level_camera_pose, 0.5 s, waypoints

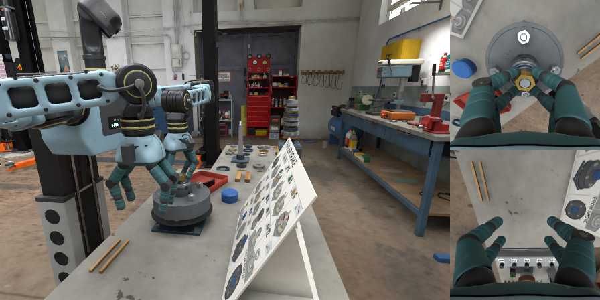R -158 214 435, 0 100 0, 99 0 -15, 68, tips 19 -42 131, 19 42 131, -19 42 131, -19 -42 131. L -139 258 700, 0 100 0, -83 0 -56, 18, tips 19 17 131, 19 -17 131, -19 -17 131, -19 17 131. Base. Camera 1258, 0 25 97, 100 1 0
R461553359500600500599500485068t500500500i500500500m500500500r500500500 L465565425500600500417500444018t500500500i500500500m500500500r500500500 B500500500

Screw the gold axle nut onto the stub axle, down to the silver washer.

Rr500499500 L465565425500600500401500486000t500491500i500509500m500501500r500494500
